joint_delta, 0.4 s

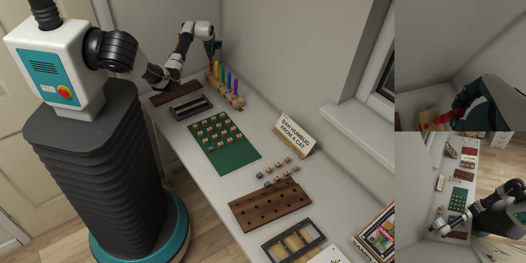R joints 34 5 71 3 -68 2, 621 -282 927, -1 -1 -100, 100 -6 0, 9, tips 16 33 124, 24 58 125, 7 56 126, -10 43 56, -22 41 51. Torso joints 439. Base. Camera -679 -666 1850, 63 24 -74, 29 -96 -7

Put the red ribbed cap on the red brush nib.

R495499474499532499491t501515495i499494498m499492496r500500500l501499501 B500500500
